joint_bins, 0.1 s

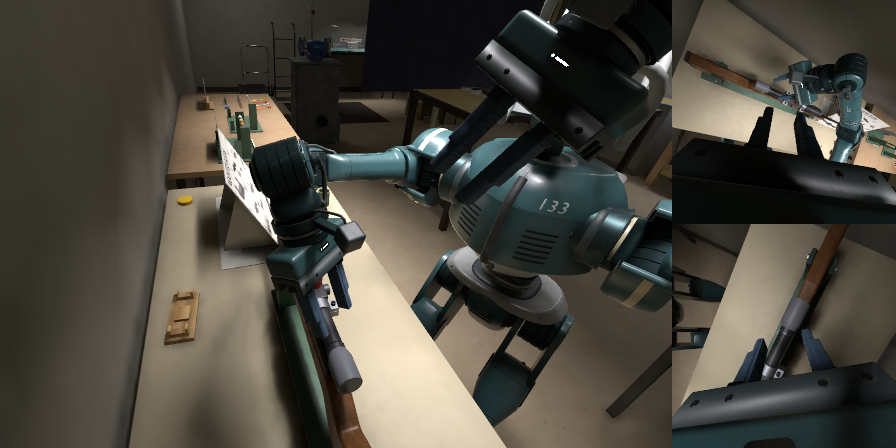R joints 93 24 -67 75 -76 101 -48, 506 -62 279, -11 36 -93, 97 26 -1, 50. L joints 128 23 -76 76 -65 93 55, 454 32 509, 31 -41 -86, -22 -91 35, 30. Torso joints 332. Base. Camera 727 153 629, -59 -59 -55, -74 67 7

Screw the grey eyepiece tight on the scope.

126 130 129 128 130 124 140 115 128 128 128 128 128 128 128 70 128 128 128 128
